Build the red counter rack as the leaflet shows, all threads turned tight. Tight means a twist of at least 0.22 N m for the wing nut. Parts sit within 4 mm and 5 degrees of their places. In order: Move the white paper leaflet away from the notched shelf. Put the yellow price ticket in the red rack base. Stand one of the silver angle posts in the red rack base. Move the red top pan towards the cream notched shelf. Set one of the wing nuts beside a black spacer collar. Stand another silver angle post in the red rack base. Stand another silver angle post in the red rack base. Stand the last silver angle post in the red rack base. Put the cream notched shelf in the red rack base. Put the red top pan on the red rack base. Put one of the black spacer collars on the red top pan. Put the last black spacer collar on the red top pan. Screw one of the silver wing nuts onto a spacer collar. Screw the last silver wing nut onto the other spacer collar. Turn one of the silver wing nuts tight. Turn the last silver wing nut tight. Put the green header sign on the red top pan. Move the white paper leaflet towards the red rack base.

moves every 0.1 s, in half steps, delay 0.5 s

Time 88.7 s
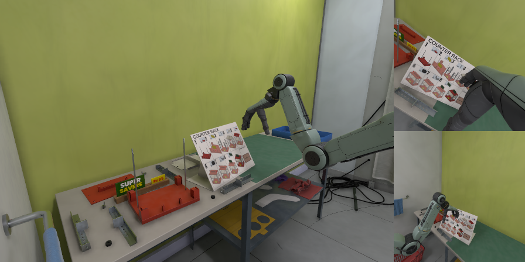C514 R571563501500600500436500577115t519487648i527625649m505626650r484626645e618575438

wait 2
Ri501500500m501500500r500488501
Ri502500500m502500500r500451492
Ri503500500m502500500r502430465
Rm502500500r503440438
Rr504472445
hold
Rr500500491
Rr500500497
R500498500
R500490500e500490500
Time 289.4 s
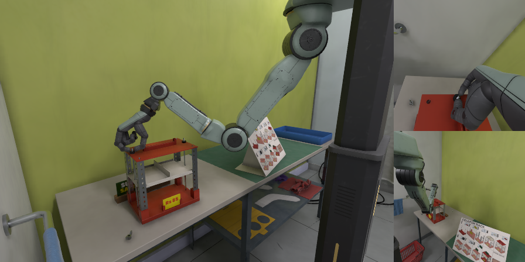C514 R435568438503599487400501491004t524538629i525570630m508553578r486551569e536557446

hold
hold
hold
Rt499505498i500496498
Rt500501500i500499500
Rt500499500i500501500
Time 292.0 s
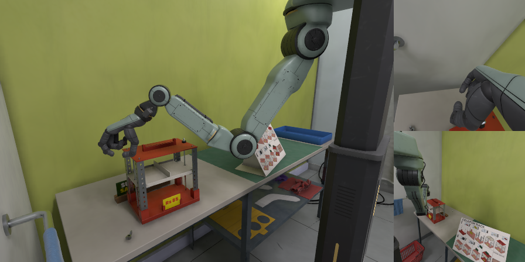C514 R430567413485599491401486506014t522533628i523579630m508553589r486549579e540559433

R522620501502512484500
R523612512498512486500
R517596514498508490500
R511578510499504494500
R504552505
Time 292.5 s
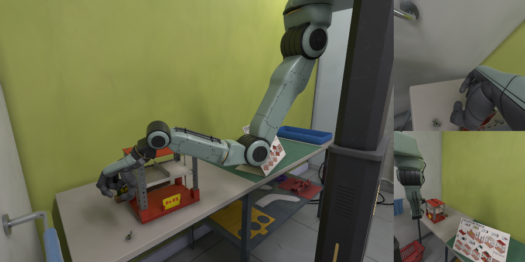C514 R434598398490600500402490519014t522533629i523579630m508553589r486549580e549563425

R501532502
R500516500
R500506500
hold
hold
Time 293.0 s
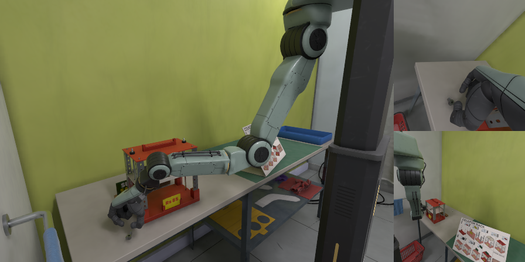C514 R439624401501600500403501526014t522533629i523579630m508553589r486549580e550564425

R500510500
R500522500501498502500
R498526501
R500526500
R500518500
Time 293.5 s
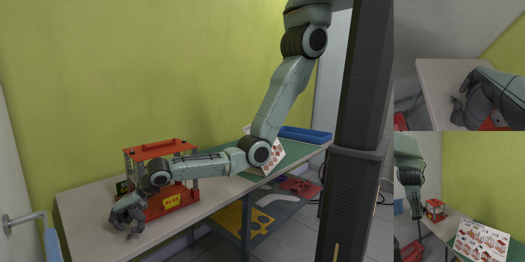C514 R438628401500600500403501526014t522533629i523579630m508553589r486549580e550564425

R500510500
R500504500
hold
hold
hold
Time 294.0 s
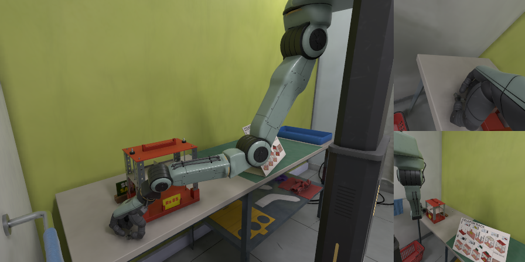C514 R438634401500600500403500525014t522533629i523579630m508553589r486549580e549563425

hold
hold
R503502501i499500501
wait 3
R500504500t500501500i500498500
R500506500501502497500t500505500i501495500
hold
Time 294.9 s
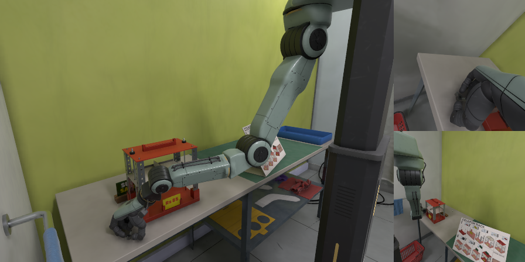C514 R438634401499600500403500525013t522533629i523579630m508553589r486549580e549564425

Ri501495500
R502504499i500496501
Rt500501500i500496501
Rt500501500i500496501
Rt500502500i500496500
Rt500503500i500495500
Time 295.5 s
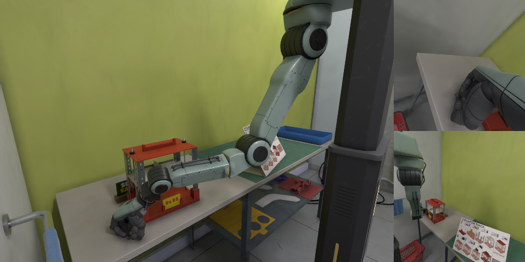C514 R438635401500600500403500526008t522537629i524576630m508553589r486549580e549563425

Rt500501499i500499499r500500499
R503500501t500503498i500498499m500500497r500500497
R503480501500500500500m500500496r500500496
R497454499499500503500t501504499i501496499
R492426493501498508500m500500496r500500497
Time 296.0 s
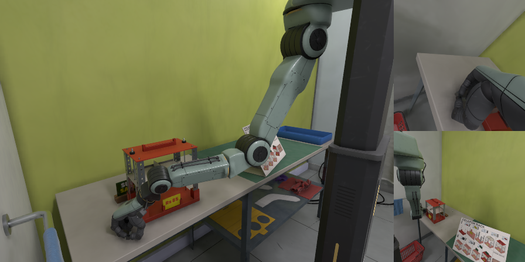C514 R438634401500600500403500526003t522539629i524571630m508553589r486549580e549563424

R487408486501498513500m500500496r500500497
R481396482501498517500t500504498i500496498m500500496r500500497
R478390486501496522500m500500496r500501497
R479386496499496522500m500500496r500501497
R479386507498498521500
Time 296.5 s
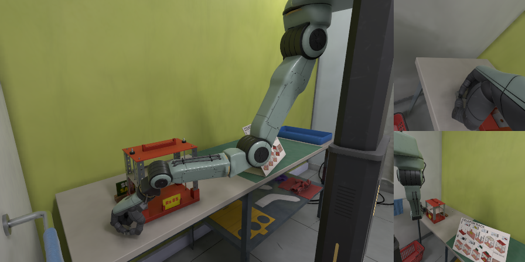C514 R438628400499600500403499526002t522540628i524570630m508553585r486549576e550564425

R483388525497498517500t500504499i501495498m500501497r500501497
R488390541497500512500
R492396556
R496404570497502499500m500500499r500501498
R504414582498502490500
